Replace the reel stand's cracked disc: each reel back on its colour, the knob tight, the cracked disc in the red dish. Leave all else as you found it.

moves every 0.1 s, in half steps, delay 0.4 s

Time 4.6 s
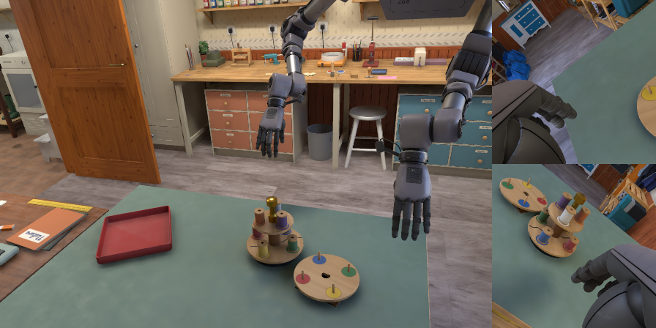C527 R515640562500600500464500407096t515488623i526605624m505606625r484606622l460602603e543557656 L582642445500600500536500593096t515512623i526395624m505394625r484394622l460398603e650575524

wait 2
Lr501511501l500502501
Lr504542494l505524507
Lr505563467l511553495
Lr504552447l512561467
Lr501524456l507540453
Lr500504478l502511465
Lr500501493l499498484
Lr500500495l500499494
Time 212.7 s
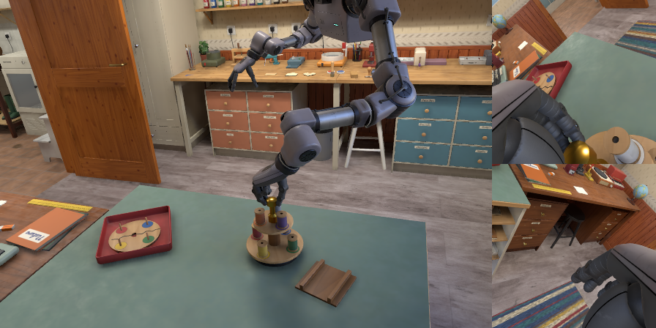C527 R486620694500600500403500477096t515488623i526605624m505606625r484606622l460602603e575573750 L505644481500600500585501448023t518473624i522433625m505436625r488457556l472460551e593585506

L500500500500518500500
L500500500500514500500
L500500500500510500500t496467486
L500500500500508500500
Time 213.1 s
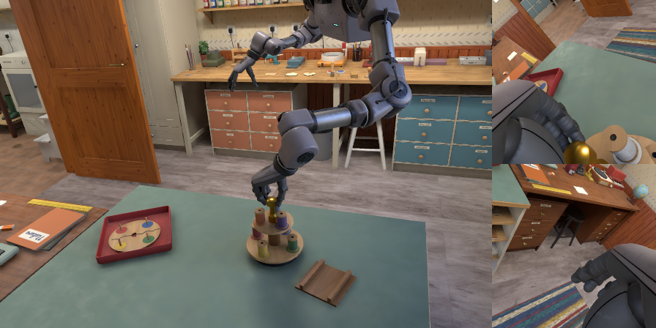C527 R486620694500600500403500477096t515488623i526605624m505606625r484606622l460602603e575573750 L505644481499600500578501438023t517473624i522433625m505436625r488457556l472460551e589585507

L500500500499508499500
L500500500499508499500
L500500500500508500500
L500500500500498500500
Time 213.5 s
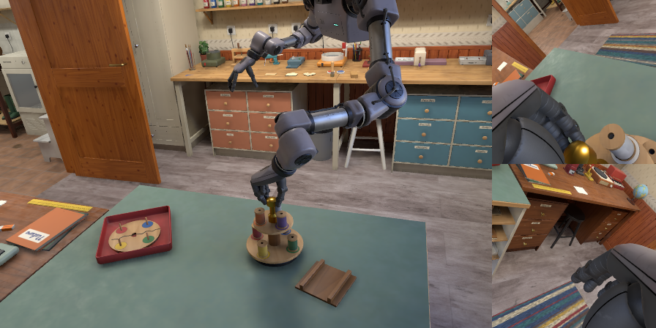C527 R486620694500600500403500477096t515488623i526605624m505606625r484606622l460602603e575573750 L505644481499600501574501433023t517473624i522433625m505436625r488457556l472460551e587585507

Lt495467486
hold
hold
hold
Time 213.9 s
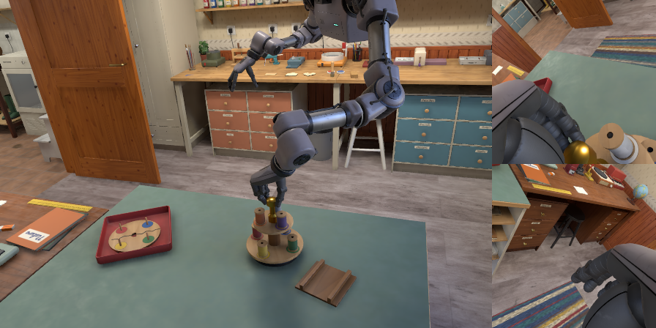C527 R486620694500600500403500477096t515488623i526605624m505606625r484606622l460602603e575573750 L505644481500600500572500431023t517473624i522433625m505436625r488457556l472460551e586585507

Lt496481494i499511497m500509497
Lt500498500i500501500m500501500
Lt500501500i500499500m500499500
hold
Lt500500499i500499500m500499500
hold
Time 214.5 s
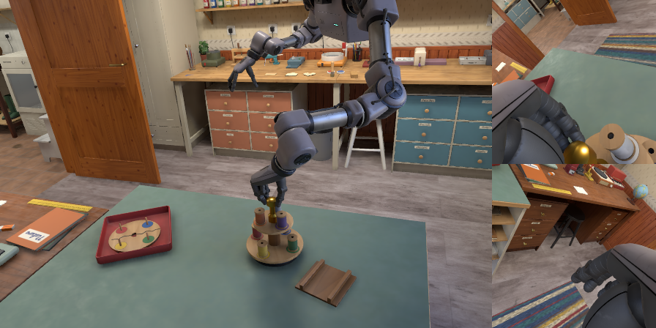C527 R486620694500600500403500477096t515488623i526605624m505606625r484606622l460602603e575573750 L505644481500600500574500433024t517473624i522433625m505436625r488457556l472460551e587585507

Lt500504500i500496500m500496500
Lt498507500i501492499m500491499r500502504l500501504
Lt498510500i501490499m500487499r500501505l501502505
L500496500t498510500i501490500m500488500r500501505l501502507
L500480500t499510500i501490500m500490500r500501506
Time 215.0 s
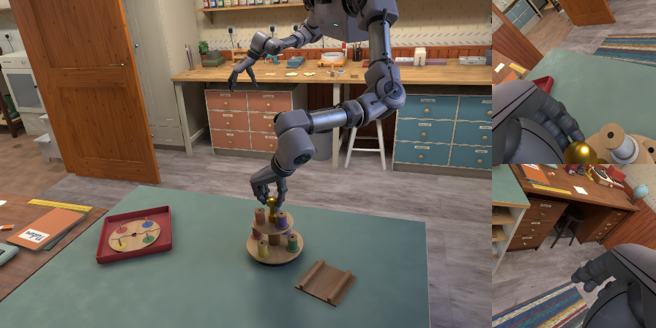C527 R486620694500600500403500477096t515488623i526605624m505606625r484606622l460602603e575573750 L505644480500600500573500432030t517476624i523430626m505433626r488457556l472460551e587585507

L500462500t500510500i501490500m500490500r500501505l500500503
L501448499t500511500i501489500m500490500r500501504l500500502
L503440506t500510500i501490500m500490500
L511440526i501495500
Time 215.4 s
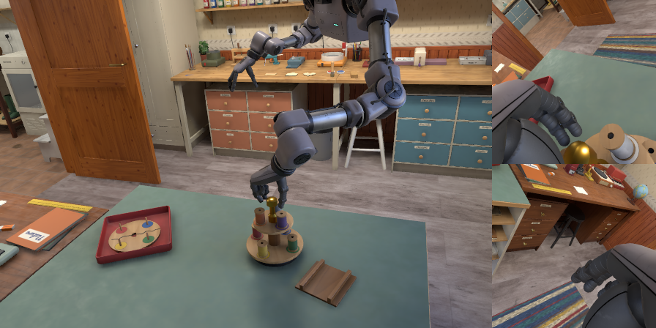C527 R486620694500600500403500477096t515488623i526605624m505606625r484606622l460602603e575573750 L505642481500600500573500432055t515488624i524418625m505419625r489459562l473462558e587584506

L521448551
L529460569
L530474579
L532480583
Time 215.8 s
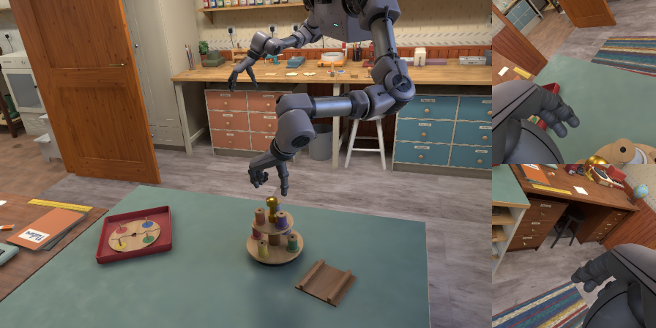C527 R486620694500600500403500477096t515488623i526605624m505606625r484606622l460602603e575573750 L506630483500600499573500432078t515499624i525406625m505407625r489460566l473462559e594579501

L532482581
L526484564
L518488549
L508494524
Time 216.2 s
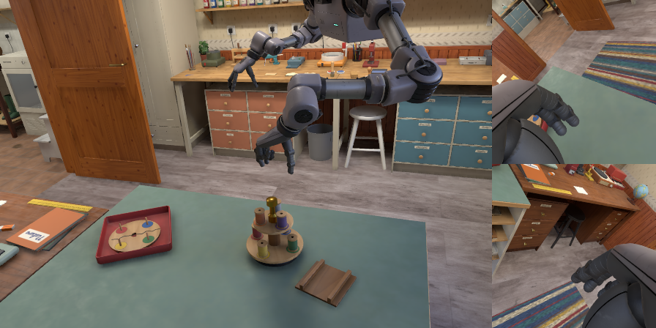C527 R486620694500600500403500477096t515488623i526605624m505606625r484606622l460602603e575573750 L513623500500600499573499432080t515501624i525406625m505406625r489460566l473462559e608569496

L502498507
L500500500
hold
hold
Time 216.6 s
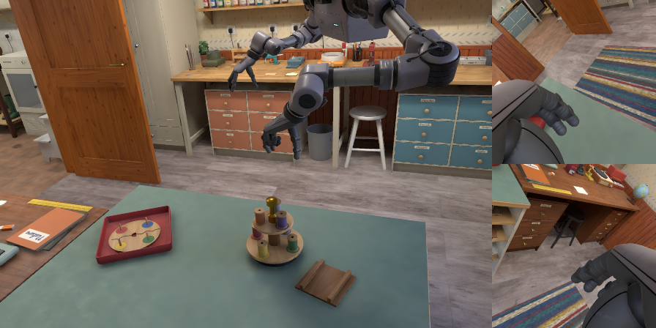C527 R486620694500600500403500477096t515488623i526605624m505606625r484606622l460602603e575573750 L517620511500600499573500432080t515501624i525406625m505406625r489460566l473462559e614560492

hold
hold
hold
hold
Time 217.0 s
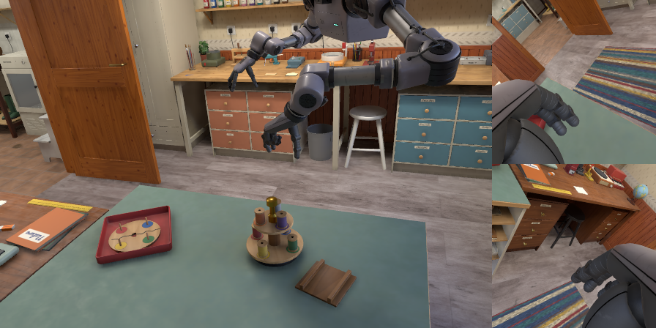C527 R486620694500600500403500477096t515488623i526605624m505606625r484606622l460602603e575573750 L517620511500600500573500432080t515501624i525406625m505406625r489460566l473462559e614560492

hold
hold
hold
hold
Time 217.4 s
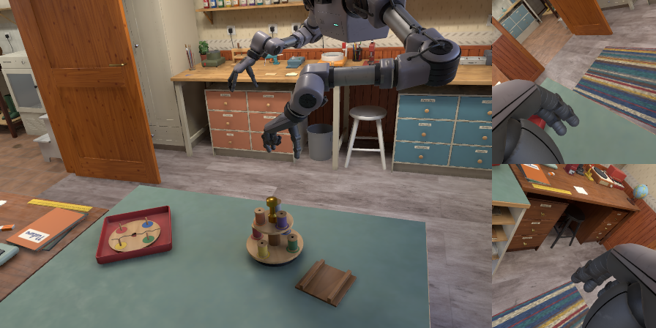C527 R486620694500600500403500477096t515488623i526605624m505606625r484606622l460602603e575573750 L517620511500600500573500432080t515501624i525406625m505406625r489460566l473462559e614560492

done
